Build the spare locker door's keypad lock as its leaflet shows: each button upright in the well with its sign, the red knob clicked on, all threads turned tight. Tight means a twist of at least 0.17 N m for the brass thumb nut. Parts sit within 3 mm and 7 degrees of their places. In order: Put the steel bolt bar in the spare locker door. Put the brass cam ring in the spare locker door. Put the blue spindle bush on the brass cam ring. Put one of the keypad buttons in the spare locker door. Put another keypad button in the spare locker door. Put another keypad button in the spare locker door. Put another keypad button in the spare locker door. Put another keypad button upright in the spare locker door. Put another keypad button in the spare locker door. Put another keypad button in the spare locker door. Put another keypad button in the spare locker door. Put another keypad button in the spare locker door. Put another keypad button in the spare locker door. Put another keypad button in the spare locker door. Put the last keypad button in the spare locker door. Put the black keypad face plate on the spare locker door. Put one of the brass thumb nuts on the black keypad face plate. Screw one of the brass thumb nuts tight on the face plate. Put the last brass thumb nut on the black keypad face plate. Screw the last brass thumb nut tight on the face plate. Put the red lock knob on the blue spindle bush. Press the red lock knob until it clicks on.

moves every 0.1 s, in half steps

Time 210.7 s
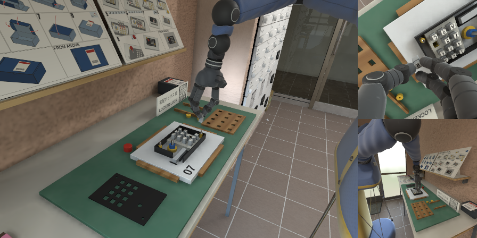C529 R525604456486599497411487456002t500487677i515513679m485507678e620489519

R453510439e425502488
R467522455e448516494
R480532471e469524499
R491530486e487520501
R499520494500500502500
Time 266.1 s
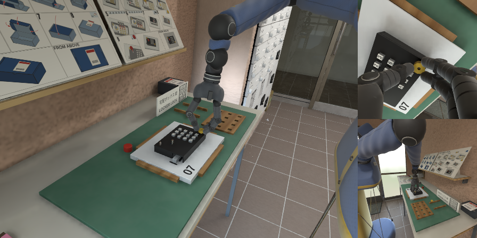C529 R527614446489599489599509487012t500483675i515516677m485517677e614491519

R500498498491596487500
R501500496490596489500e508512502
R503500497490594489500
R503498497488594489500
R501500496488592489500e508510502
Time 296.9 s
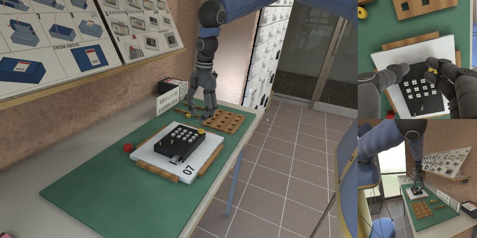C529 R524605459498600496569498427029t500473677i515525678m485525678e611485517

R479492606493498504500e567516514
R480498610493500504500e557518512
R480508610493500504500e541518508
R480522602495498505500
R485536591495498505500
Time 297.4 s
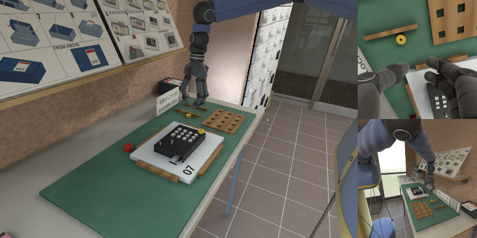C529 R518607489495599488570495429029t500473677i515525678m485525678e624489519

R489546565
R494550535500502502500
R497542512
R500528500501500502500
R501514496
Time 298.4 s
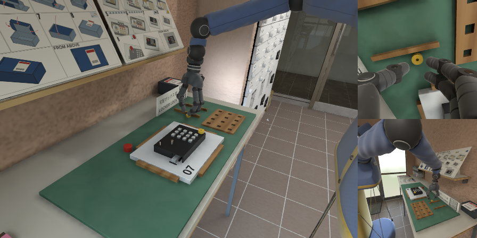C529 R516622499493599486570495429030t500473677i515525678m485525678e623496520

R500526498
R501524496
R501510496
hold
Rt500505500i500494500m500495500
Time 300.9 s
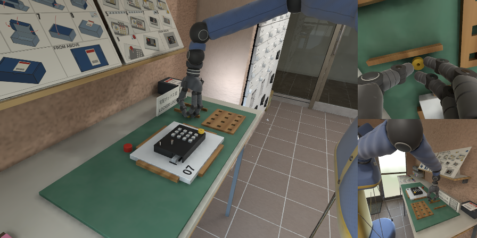C529 R516625499493599486570495429008t500482676i515520678m485505676e622497520

R497470487502488500500
R492466471505472503500t500502499i500493498m500501501
R486470454507454504500t500501500i500494498m500503501
R481476440509438504500e455476491
R477480431510426502500e441470488
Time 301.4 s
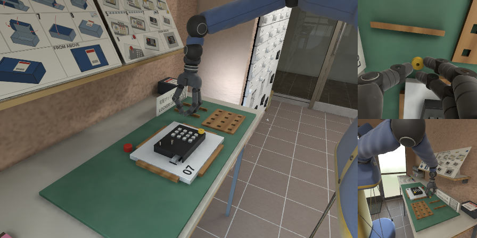C529 R513618489495599490592500462011t500480676i515519678m485507677e616492519

R475482424510420502500t500504498m500499500e434468484
R475482422510418502500t500505498i500494498e429468479
R477482423510418502500
R477478423508418500500t500506498i500493498m500498499
R477480423507418498500i500492498
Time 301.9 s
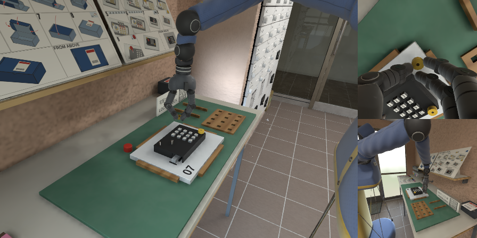C529 R506614468500600497592501538009t500481676i515520678m485506676e597483513

R475482422507418498500e422466467
R475482424505418497500t500506498m500499500e419464460
R475482422505418495500e418464456
R475482422505418495500
R475480422503418495500
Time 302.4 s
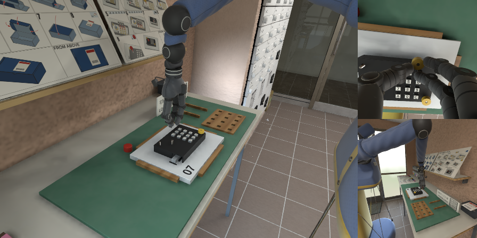C529 R499610448504600504538495592008t500482676i515520679m485505676e574473501

R475480422502418492500
R477482425502420490500e420468438
R477482425502420490500i500490497m500499500e423466434
R479484431500426490500e432474439
R483486441500438490500
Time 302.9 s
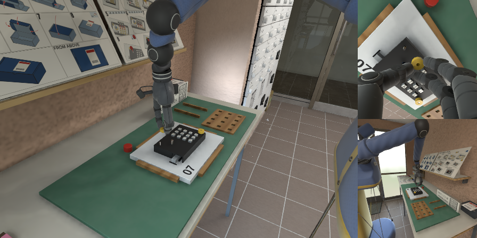C529 R493606429508599510465493594008t500481676i515520679m485504676e554463484

R486496454500452492500
R490510465499464494500
R493518478499478498500
R498518489500490500500t500504499i500492498m500502501
R501512496500498500500t500502500i500494498m500503501
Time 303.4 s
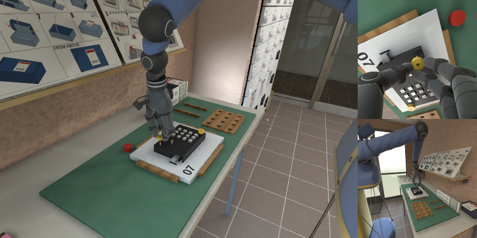C529 R491609422509599513444495582009t500481676i515520679m485504676e545463477

R500504498
hold
Ri500495498
hold
R501502496
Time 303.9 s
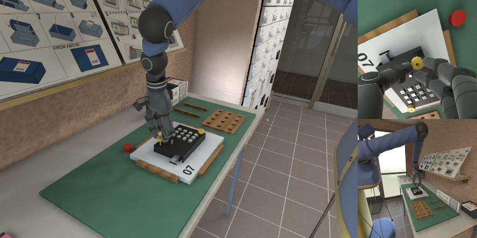C529 R490610422509599512444495583010t500480677i515519678m485506677e544464477

R500508498
R502514499
R502514499
R501510496
R501504496
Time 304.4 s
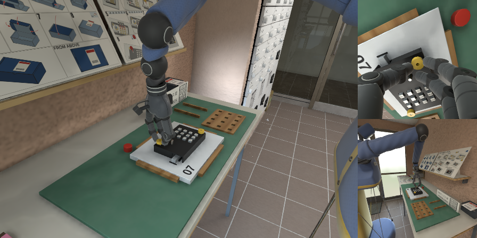C529 R491613422509599512444495583010t500481677i515519678m485506677e543467477

Rt500503499i500494499
Rt500504498i500493498m500499499
Rt500505498
Rt500502499i500496499m500499500
Rt500500501i500501500m500501501
Rt500498501i500502500m500503501
Rt500497500i500503500m500504500
Rt500496500i500504500m500505500
Rt500494500i500506500m500511501
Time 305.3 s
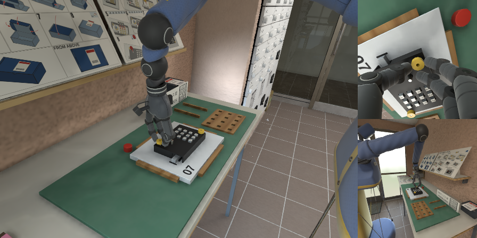C529 R491614422509599512444495583016t500478677i515523679m485509677e543467477

Rt500496500i500502500m500513501
Rt500499500i500499500m500511501
hold
hold
R500496498500498502500m500502500
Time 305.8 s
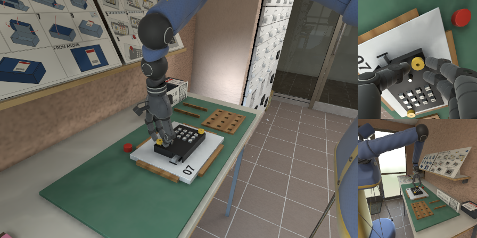C529 R491614422509599512444495583026t500475677i515524679m485522678e543467477

R501492496495494503500
R499492496490486506500
R497496495486478509500
R497500495483476510500
R499502494488482507500
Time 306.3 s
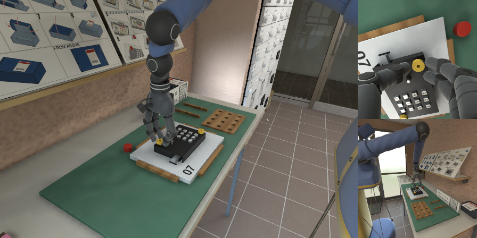C529 R490613422502600503433499574026t500475677i515523679m485524678e551468484

R499500496493490504500t500501500i500499500m500499500
R497500495
R499502498e501504502
R501502496e500500500
R502500499
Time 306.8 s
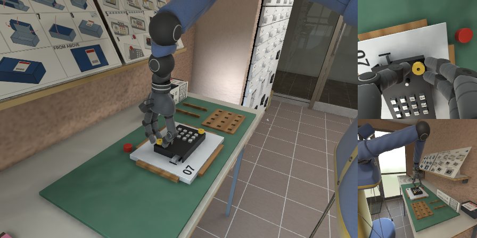C529 R489614421500600500429500571024t500476677i515523679m485523678e552468486

R502500499
hold
hold
hold
R499496496500504500500t500506500i500494500m500495500
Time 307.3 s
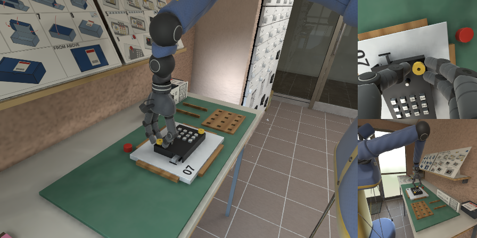C529 R490615421500600500430500571024t500476677i515523679m485523678e553469486

R499496496500514500500
R500496498500546500500m500495500
R500498498500578500500t500502499i500498499m500500499
R499498498500592500500t500504498i500497498m500498499e505528514
R499498496502596500500t500508497i500495498m500496499
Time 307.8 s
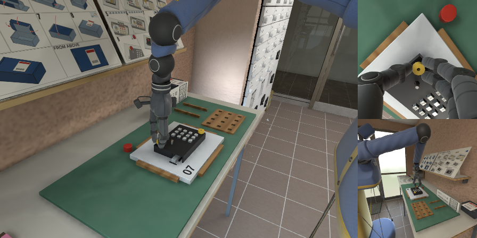C529 R489614421500600500482500598016t500480677i515517678m485519678e554473488

R499498496502596500500t500508497i500495498m500495499
R499498498500596500500t500509497i500495498e504530511
R499496498500598500500i500494498m500495498
R499496498500598500500
R499496498500598498500e505524512
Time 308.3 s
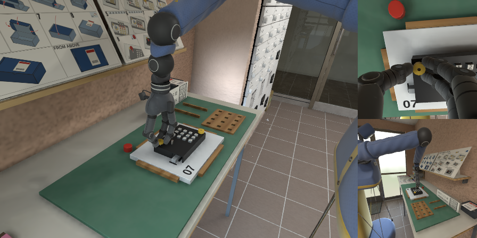C529 R488615421500600500568500574014t500481677i515517678m485518678e555480492

R500496498500596498500
R500496498502596500500
R500496498502596500500e504526509
R500496498500598500500
R500496498500598500500e504522507
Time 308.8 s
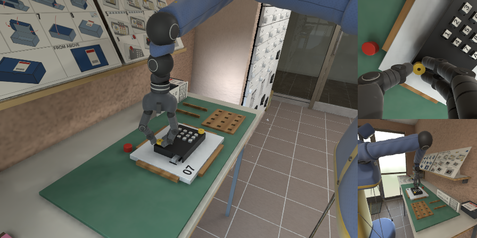C529 R488615422500600500600500490014t500481677i515518678m485518677e556486494

R500496498500596500500
R500496498500596500500
R502496499500598500500e506522508
R502496499500598498500
R501496496500596498500
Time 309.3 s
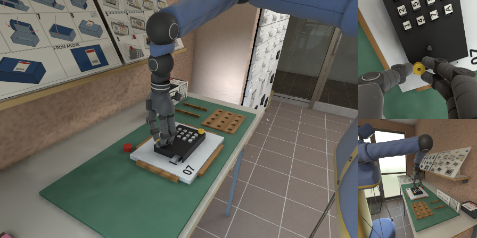C529 R489615422500600500553500415014t500481677i515518678m485518677e557492496

R501496496500596500500e506522508
R503496497500598500500
R501496496500598500500e505520505
R501496496500596500500
R501496496500594500500
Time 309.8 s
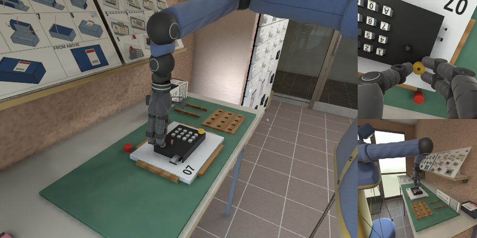C529 R489615422500600500465500406014t500481677i515517678m485517677e559497497

R501496496500594500500e503518503
R501496496500594500500
R499496494500592500500
R499496496500592500500e503516503
R499496496500594500500
